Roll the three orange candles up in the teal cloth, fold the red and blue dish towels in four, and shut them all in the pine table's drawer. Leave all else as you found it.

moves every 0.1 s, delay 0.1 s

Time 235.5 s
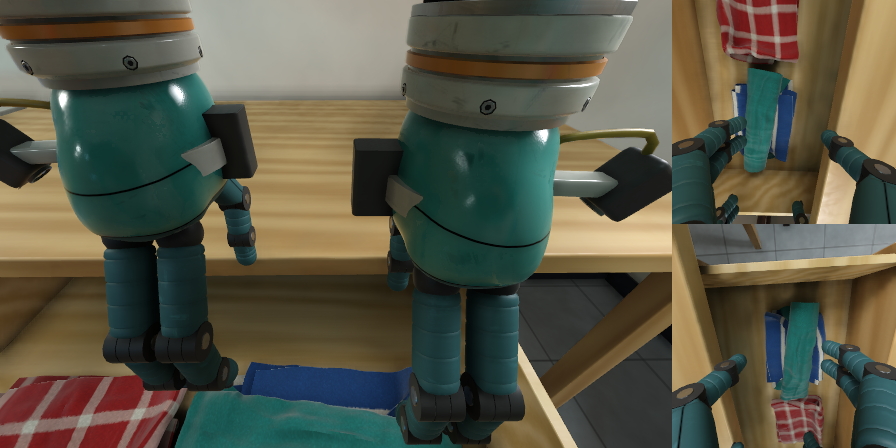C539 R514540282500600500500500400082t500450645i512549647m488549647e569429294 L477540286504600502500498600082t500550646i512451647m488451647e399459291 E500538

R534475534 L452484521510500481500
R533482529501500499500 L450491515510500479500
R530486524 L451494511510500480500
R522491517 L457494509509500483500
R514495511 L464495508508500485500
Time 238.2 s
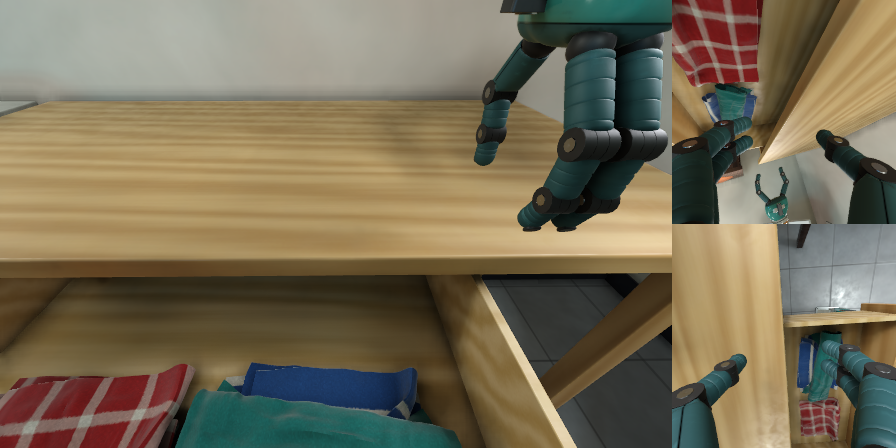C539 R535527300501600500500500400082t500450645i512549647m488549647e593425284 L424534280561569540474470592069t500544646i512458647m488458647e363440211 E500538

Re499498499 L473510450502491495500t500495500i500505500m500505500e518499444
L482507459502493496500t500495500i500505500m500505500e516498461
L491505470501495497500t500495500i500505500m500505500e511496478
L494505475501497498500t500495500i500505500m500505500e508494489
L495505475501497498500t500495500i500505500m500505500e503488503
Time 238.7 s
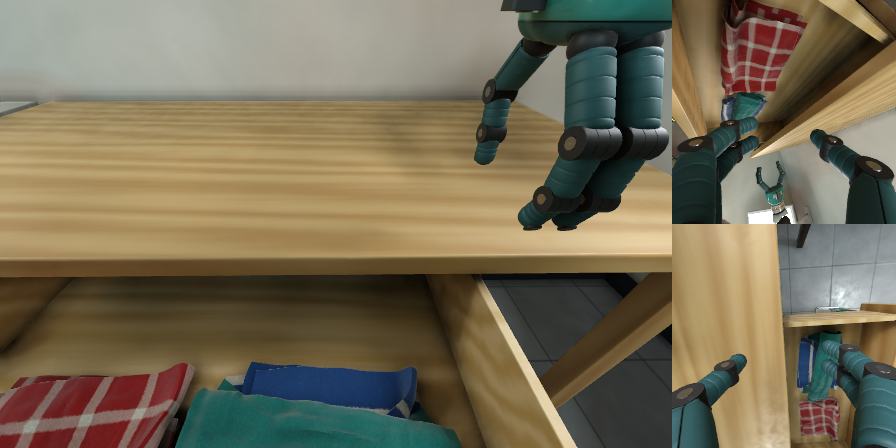C539 R535527300501600500500500400082t500450645i512549647m488549647e593424284 L413538257559562551458469585055t500537646i512464647m488465647e371439186 E500538

L496504474500497498500t500495500i500506500m500505500e496481525
L497504473500497498500t500495500i500506500m500506500e489480543
L498505473501496498500t500495500i500506500m500506500e486489550
L499506472502496498500t500495500i500506500m500506500e485501550
L499506469502496498500t500495500i500506500m500506500e485513547
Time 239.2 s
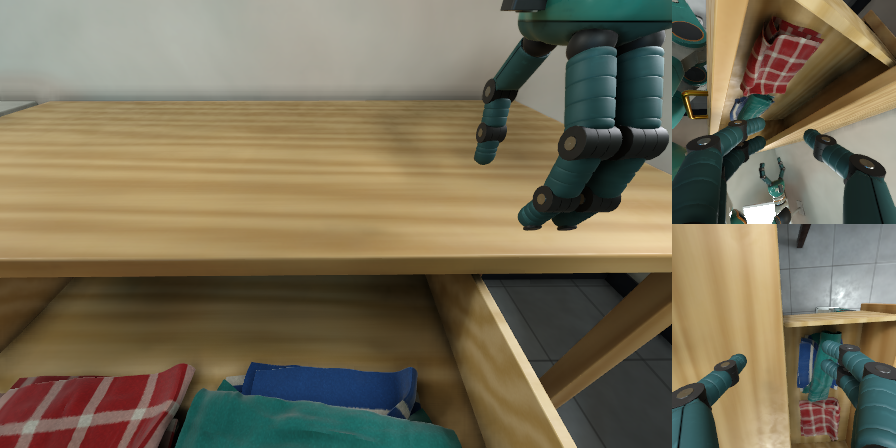C539 R535527301501600500500500400082t500450645i512549647m488549647e593424284 L411540243558559556451470582040t500530646i512472647m488473647e368432200 E500538

L499507462502495498500t500495500i500506500m500506500e483529548
L499510456501493498500t500495500i500506500m500506500
L500519457501494498500t500495500i500506500m500506500
L500530463501496498500t500495500i500506500m500506500e487575519
L500541475501497498500t500495500i500506500m500506500e494568500
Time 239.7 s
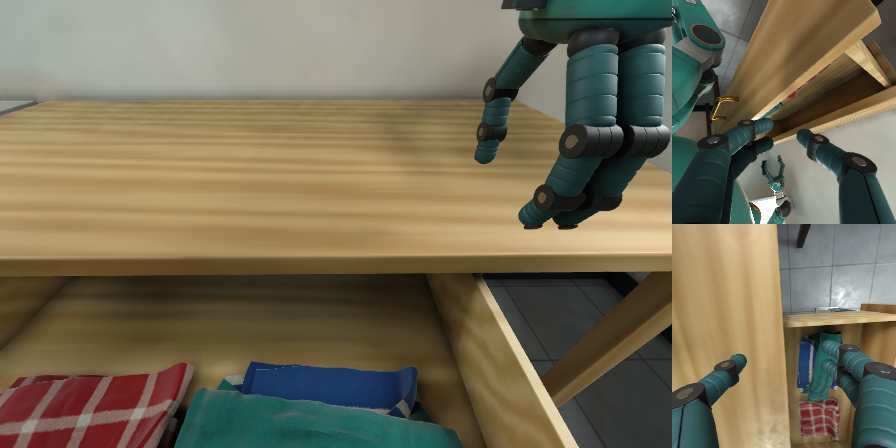C539 R535526301501600500500500400082t500450645i512549647m488549647e593424284 L411545222555555563442470576023t500522646i512481647m488482647e359451224 E500538

L501549489t500495500i500506500m500506500e499554490
L501549501t500495500i500506500m500506500e501538489
L500542510t500495500i500506500m500506500e502525491
L499531511t500495500i500506500m500506500e502516495
L500520510t500495500i500506499m500506499
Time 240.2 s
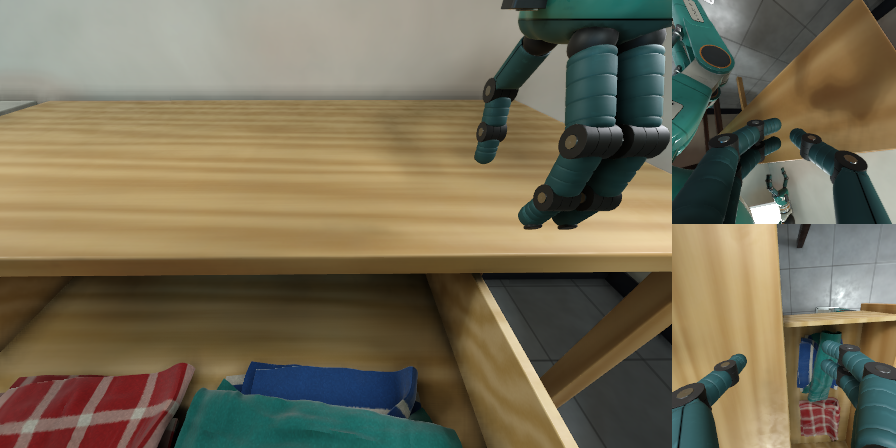C539 R535526301501600500500500400082t500450645i512549647m488549647e593424284 L411570218554553566439471574005t500513646i512491647m488491647e359480221 E500538

L500511506t500495500
Lt500495500
Lt500499500
Lt500496498i500504499m500504499
Lt500493496i500507497m500506497
L500500502t500490495i500508496m500508496
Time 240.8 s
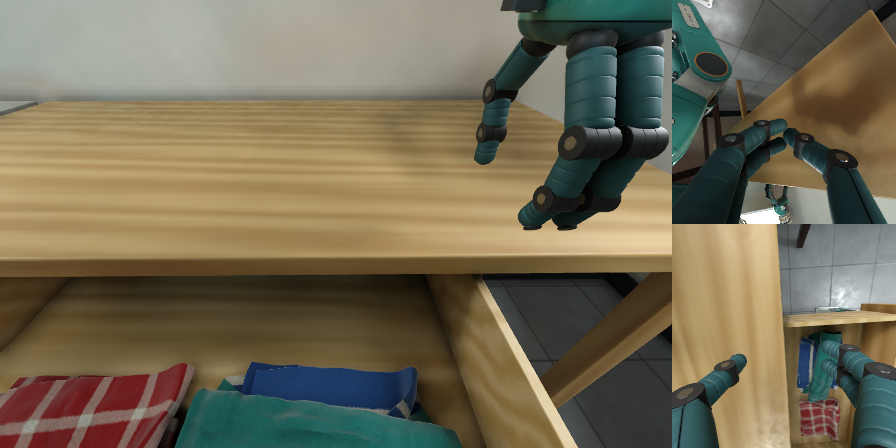C539 R535527301501600500500500400082t500450645i512549647m488549647e593424284 L411574220554553565440471574000t500507645i512496646m488496646e359482221 E500538

L500500505t500494497i500505498m500504498
L500500511t500499500i500501500m500501500
L500500517
L500500525t500499500i500501500m500501500
L500500532
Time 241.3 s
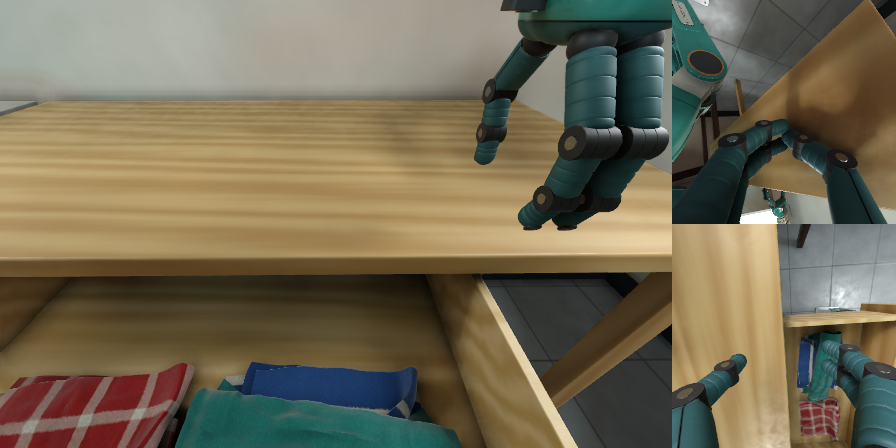C539 R535527301501600500500500400082t500450645i512549647m488549647e593424284 L411575225554554565440471574000t500504644i512497646m488497646e359479223 E500538

L501500547501500499500t500498499i500505498m500505498
L501500558501501499500t500496498i500508497m500508497
L502500562m500507497e501486521
L502499561t500498499i500507497
L502499561t500500499i500505497m500505497
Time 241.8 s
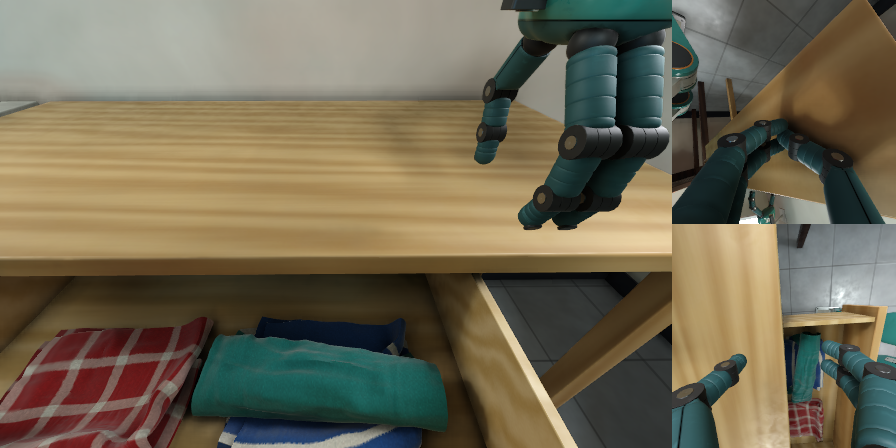C539 R535526301501600500500500400082t500450645i512549647m488549647e593424284 L410575244553554566439471573000t500501643i512496647m488496647e359475229 E500538

L503499561m500505498
L503499561t500499498i500506497m500506497
L503498558t500496498i500508497m500508497
L503498552500502499500i500507497
L503498545t500503500i500502499m500502499
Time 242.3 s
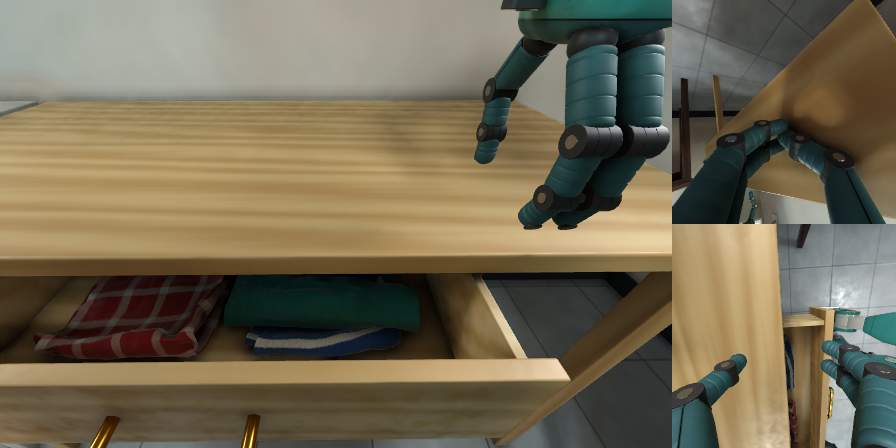C539 R535526301501600500500500400082t500450645i512549647m488549647e593424284 L410575270553554566438471573000t500502643i512496646m488496646e360471235 E500538

L503498539t500503500
L503498536t500499498i500506497m500506497e503499513
L503498534t500496497i500507497m500507497e504500515
L503498532t500503500i500502499m500502499e503500511
L503497528t500504501i500501500m500501500e502500507
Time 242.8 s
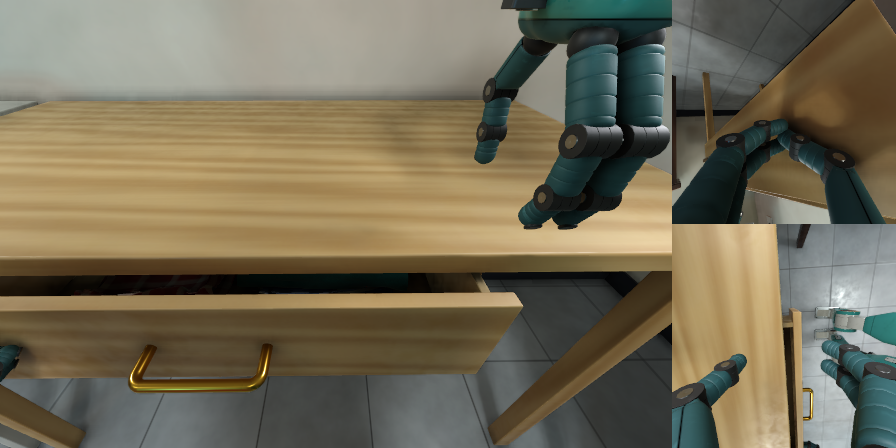C539 R535526301501600500500500400082t500450645i512549647m488549647e593424284 L410575285553553566438471573000t500502643i512496646m488496646e361471240 E500538

L503497523t500504501e502500507
L502497518i500501500m500501500
Lt500500499i500504498m500504498
Lt500497498i500507497m500507497
Lt500500499i500504498m500504498
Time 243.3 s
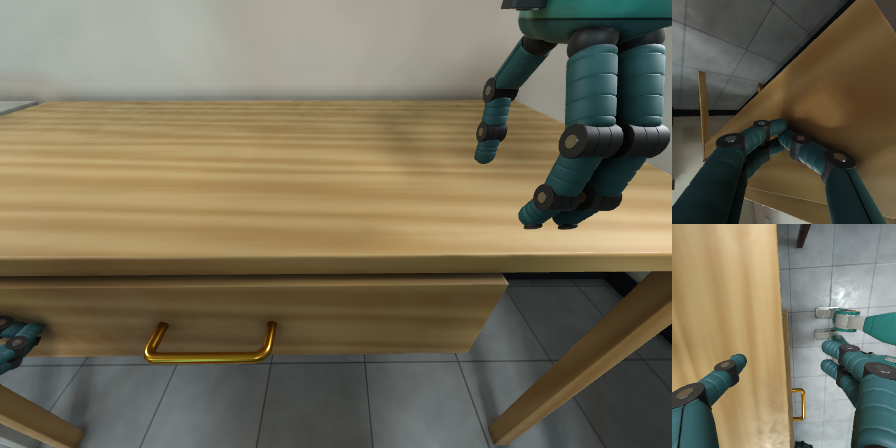C539 R535526301501600500500500400082t500450645i512549647m488549647e593424284 L410575291553553566438471573000t500502643i512495646m488495646e361472241 E500538

Lt500505501i500501500m500501500
Li500501500m500501500
L503497512i500501500m500501500
L503497514i500501500m500501500
L503497516
L503497517
L503497517i500501499m500501499
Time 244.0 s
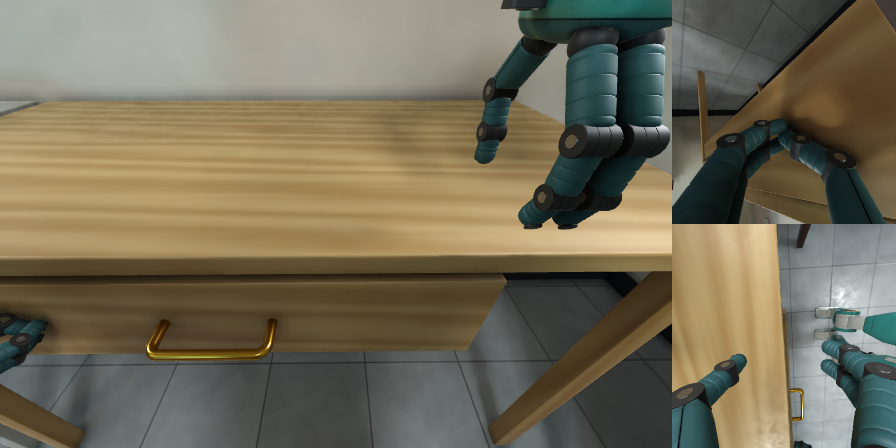C539 R535526301501600500500500400082t500450645i512549647m488549647e593424284 L410575292553553566438471573000t500502642i512495647m488495647e361472242 E500538

L503496516t500504501
L504496516t500501499i500503498m500503498
L504496516t500504501i500501500m500501500
L504496517
L504496517
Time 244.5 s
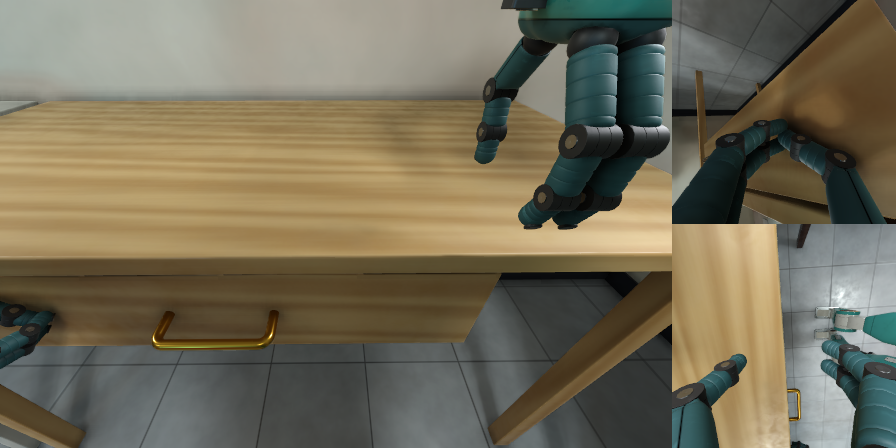C539 R535526301501600500500500400082t500450645i512549647m488549647e593424284 L410575295553553566438471573000t500502642i512495646m488495647e362472243 E500538

L504496517
L504495517
L505495518
L505495520m500501499
L505495522
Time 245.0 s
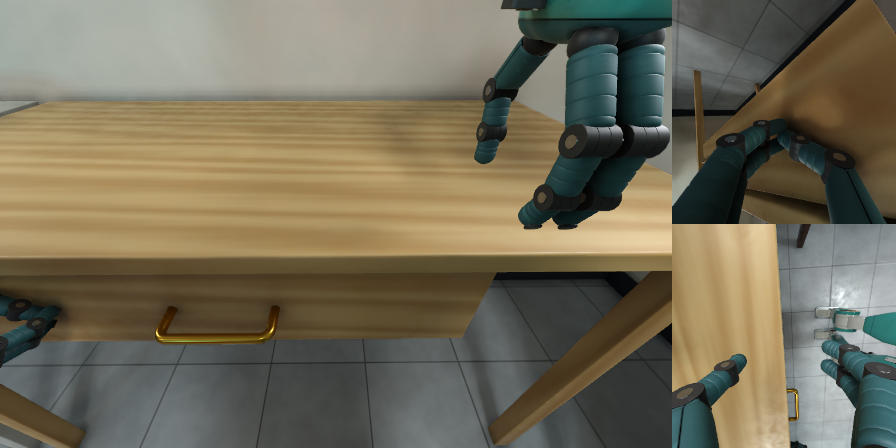C538 R535526301501600500500500400082t500450645i512549647m488549647e593424285 L410575296552553567437471572000t500502642i512495647m488495647e362472243 E500538

L500501501500500500500
hold
Li500502499
hold
hold
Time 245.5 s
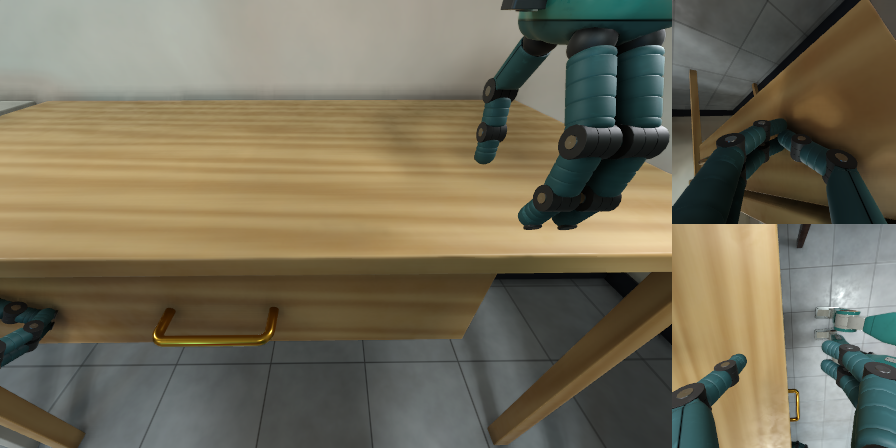C539 R535527301501600500500500400082t500450645i512549647m488549647e593424284 L410576295551553568436471571000t500502642i512495647m488495646e361473242 E500538

hold
L501499500
L501499496t500510503i500494501m500495501
L500498487t500519503i500484501m500484501
L498497479t500522502i500479500m500479500
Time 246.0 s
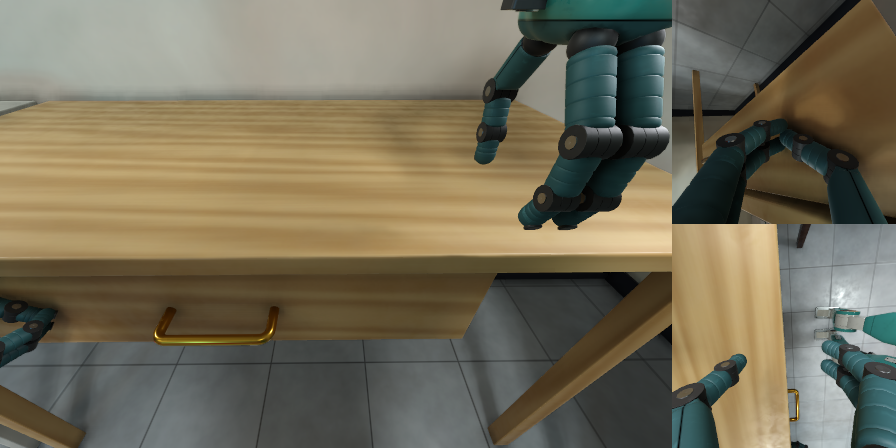C539 R535527301501600500500500400082t500450645i512549647m488549647e593424284 L410575295552553567437471572000t500505643i512495647m488495646e361472242 E500538

L496494474t500516501m500483500
L496491471m500491500
L495489469t500503500
L495489469
L495489470
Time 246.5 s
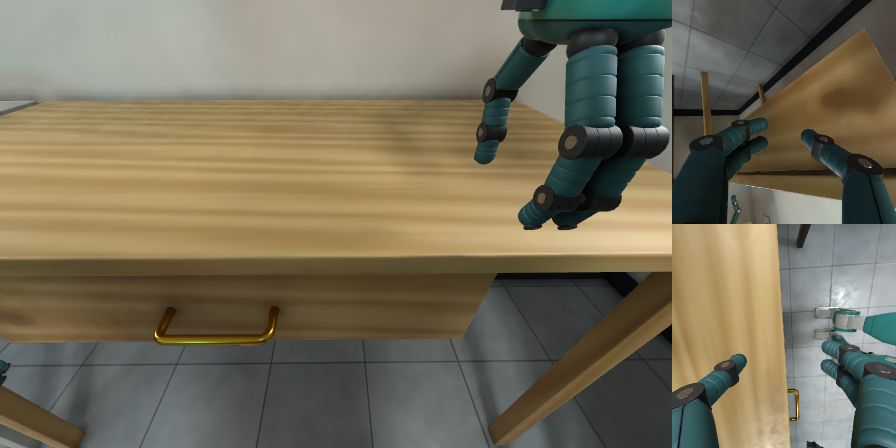C539 R535527301501600500500500400082t500450645i512549647m488549647e593424284 L408571281552553567437471572036t500528645i512474647m488474647e360467236 E500538

L495490473t500499501i500501500
L496492480
L498495487t500499500
L499498494
hold
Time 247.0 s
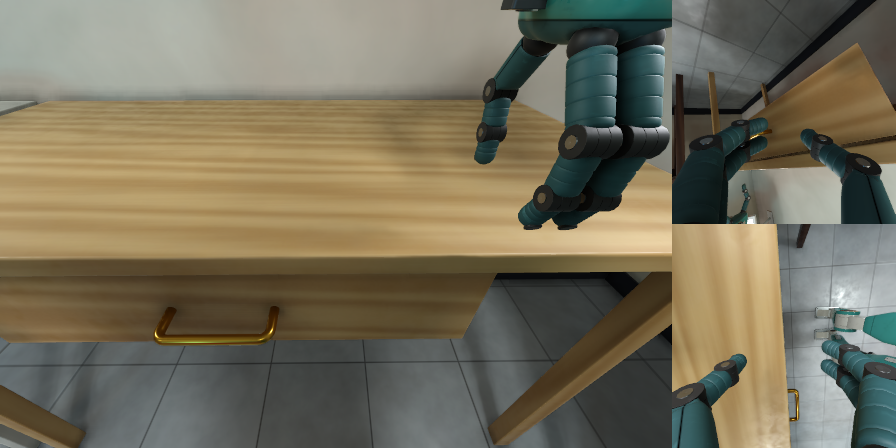C539 R535526301501600500500500400082t500450645i512549647m488549647e593424284 L406566269552553567437471572035t500527646i512475647m488474647e359462231 E500538

L500500500
hold
hold
hold
L499500500
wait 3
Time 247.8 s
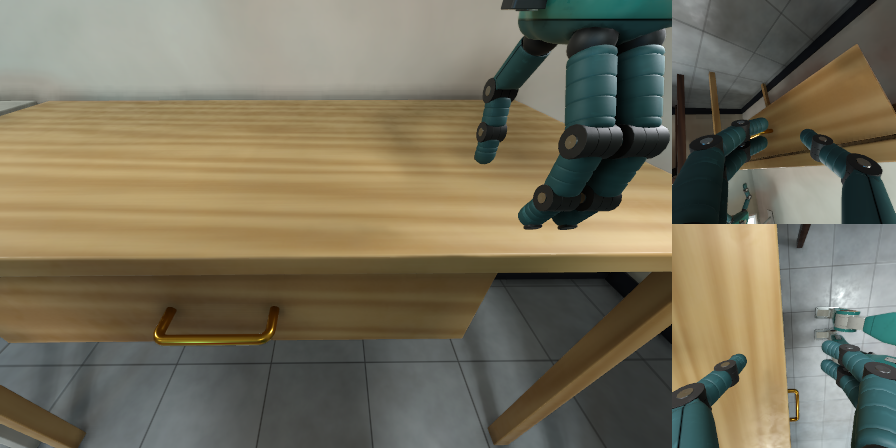C539 R535526301501600500500500400082t500450645i512549647m488549647e593424284 L406566268552553567437471572035t500527645i512475647m488474647e359462231 E500538

hold
hold
hold
hold
hold
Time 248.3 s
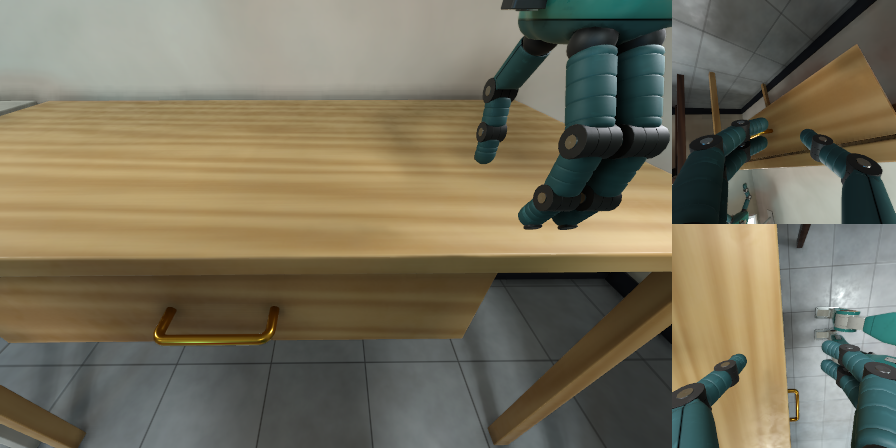C539 R535526301501600500500500400082t500450645i512549647m488549647e593424284 L406566268552553567437471572035t500527645i512475647m488474647e359462231 E500538

done
